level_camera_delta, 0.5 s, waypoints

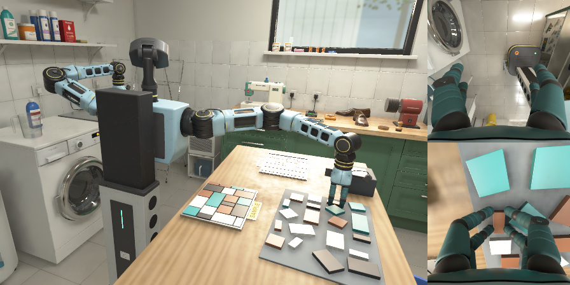R 456 502 848, 0 100 0, -44 0 -90, 15, tips 19 -15 130, 19 16 131, -19 16 131, -19 -16 130. L -503 322 1451, -1 100 -1, 93 1 -36, 112, tips 19 66 131, 19 -66 131, -19 -66 131, -19 66 131. Base. Camera 522, 1 32 95, 100 -3 0

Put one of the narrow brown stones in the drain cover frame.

R497482506500500500485t500509497i500484494m500485494r500515494 L500500500500500500500 B500500500
